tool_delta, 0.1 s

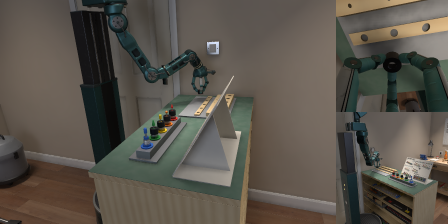R 189 388 1492, 1 100 0, -87 1 -49, 28, tips 0 -22 152, 20 11 151, -19 11 152. Base. Camera 1332, -2 33 94, 100 7 0

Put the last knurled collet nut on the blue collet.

R533539484499500503485t500528484i468482477m534480475 B500500500
